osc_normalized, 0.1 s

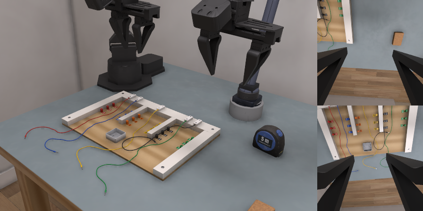R 314 -174 253, 1 -2 -100, 6 100 -2, 46. L 335 96 259, 4 -4 -100, 2 100 -4, 66. Camera 838 349 478, -68 -57 -46, -64 77 1

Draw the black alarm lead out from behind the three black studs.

[0.046, 0.035, -0.100, 0.003, 0.001, -0.071, -0.08, 0.000, 0.000, 0.000, 0.000, 0.000, 0.000, -1.00]
